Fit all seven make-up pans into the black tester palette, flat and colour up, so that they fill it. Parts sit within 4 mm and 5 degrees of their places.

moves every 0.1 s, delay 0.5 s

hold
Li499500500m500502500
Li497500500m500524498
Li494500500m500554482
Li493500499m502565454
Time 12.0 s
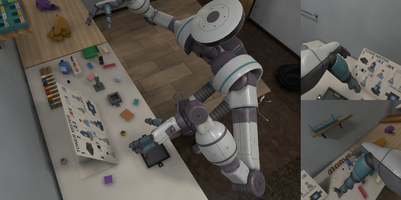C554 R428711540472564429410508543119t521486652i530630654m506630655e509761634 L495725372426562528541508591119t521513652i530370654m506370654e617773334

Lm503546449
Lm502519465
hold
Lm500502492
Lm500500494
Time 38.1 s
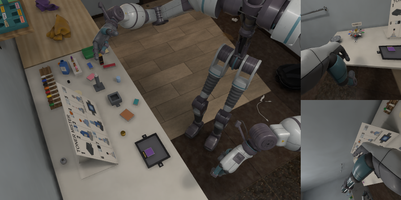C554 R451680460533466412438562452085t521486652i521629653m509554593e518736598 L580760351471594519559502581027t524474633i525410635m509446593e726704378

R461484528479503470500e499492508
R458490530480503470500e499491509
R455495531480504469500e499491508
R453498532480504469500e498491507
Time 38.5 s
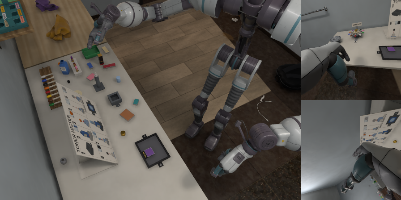C554 R440668468513434426461566436085t521486652i521629653m509554593e518732602 L580760351471594518559502581027t524474633i525410635m509446593e726704378

R452507533480504468500e499491508
R453512534481504467500e499490508
R454517534481505467500e499490508
R456523534481505467500e499490508
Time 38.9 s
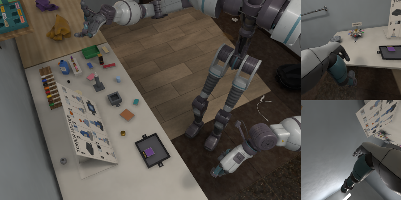C554 R421661480477419446485557419085t521486652i521629653m509554593e517729605 L580760351471594519559502581027t524474633i525410635m509446593e726704378

R459530532482505466500
R463532531482505466500
R467537529482506466500
R472540527483506467500e498492505
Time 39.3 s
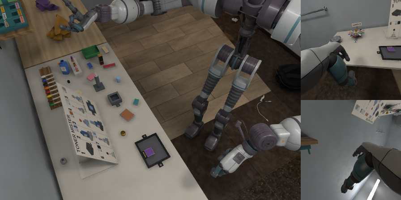C554 R400664494438428470502537407085t521486652i521629653m509554593e516724608 L580760351471594518559502581027t524474633i525410635m509446593e726704378

R477541524483505467500e497491505
R482543522484504467500e497490506
R487543519484505468500e497489506
R493543516485505469500e497489505
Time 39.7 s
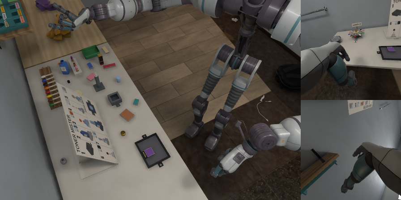C554 R383676507411455489506514401085t521486652i521629653m509554593e515720612 L580760351471594518559502581027t524474633i525410635m509446593e726704378

R497541514485504469500e497490504
R501539511485504469500
R503533511485505469500
R502522515485507469500
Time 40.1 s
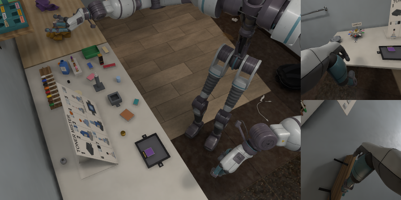C554 R372698519400506502497487401085t521486652i521629653m509554593e514716614 L580760351471594518559502581027t524474633i525410635m509446593e726704378

R500511522483509468500
R501504525482511467500
R504499525481512468500
R508494521482511470500
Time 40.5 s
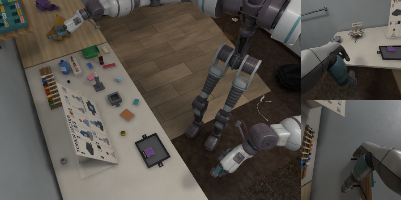C554 R372717524413549504480471406085t521486652i521629653m509554593e513712616 L580760351471594519559502581027t524474633i525410635m509446593e726704378

R511491517483509471500e494489501
R513487513484507473500e493487501
R515484511484506475500e494489501
R516482509485505477500e494491500
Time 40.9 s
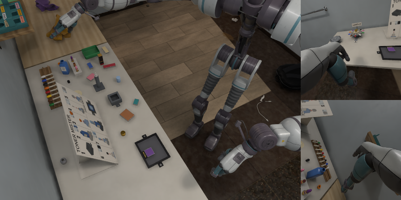C554 R374722533444583498452466419085t521486652i521629653m509554593e510706617 L580760351471594518559502581027t524474633i525410635m509446593e726704378

R516482508487504478500e495491500
R515480506488503480500e495491500
R515479505489502482500e495492500
R514481505490501484500e496493500
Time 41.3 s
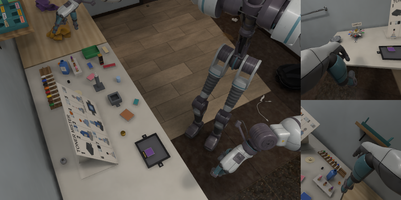C554 R381719539479596482430472434085t521486652i521629653m509554593e507703617 L580760351471594518559502581027t524474633i525410635m509446593e726704378

R513481504491501485500
R512482504492500487500
R511485504494500489500
R509486503495500491500
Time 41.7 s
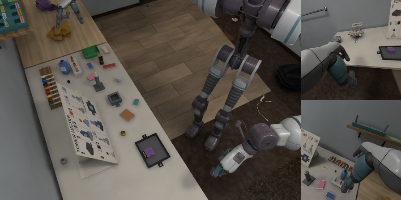C554 R389710541507593464419484443085t521486652i521629653m509554593e506699617 L580760351471594518559502581027t524474633i525410635m509446593e726704378

R507488502496500493500
R505492502497499494500
R504494502497499496500
R502497501
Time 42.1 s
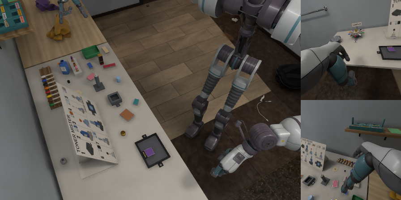C554 R395702542524585454416494445085t521486652i521629653m509554593e505697617 L580760351471594519559502581027t524474633i525410635m509446593e726704378

R501499500
hold
hold
hold
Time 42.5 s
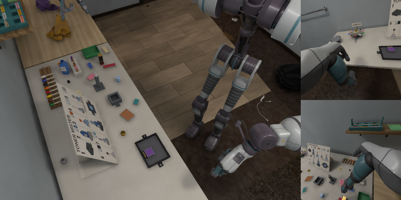C554 R398697543533580449416500446085t521486652i521629653m509554593e504696616 L580760351471594519559502581027t524474633i525410635m509446593e726704378

hold
R500501500
R500506500
R500513500t500502500i500492502e503501503
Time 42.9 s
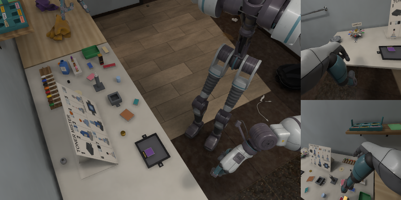C554 R398697543533579448416500445085t521486652i521629653m509554593e504696616 L580760351471594518559502581027t524474633i525410635m509446593e726704378

R500523500t500505501i500488502
R500532500t500508501i500487501
R500541500t500509501i500489500
R499547500t500510500i500490500
R499550499t500510500i500490499
R500551499t499510500i500489493e508515498
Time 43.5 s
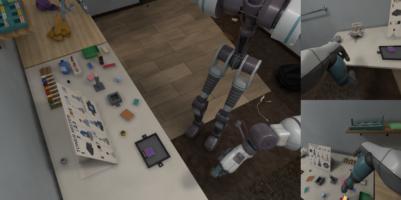C554 R398699543533579449416500445084t522487652i521627653m509554593e504697617 L580760351471594518559502581027t524474633i525410635m509446593e726704378

R500550499t500510500i502490488
R500550500t500510497i502491484
R500550499t501511490i502492488
R500549499501501499500t502511483i502491493
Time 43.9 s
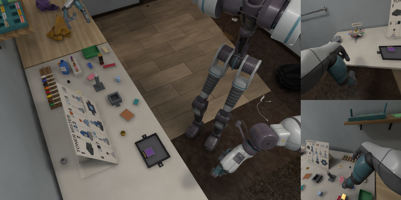C554 R398715543533579449416500445064t522498653i522611654m509554593e507703616 L580760351471594518559502581027t524474633i525410635m509446593e726704378

R500542499t502509484i501496498
R500533499t501508490i500497500e502510495
R500522499500500501500t500509496i500496500e502506497
R500514500t500499502i500498500
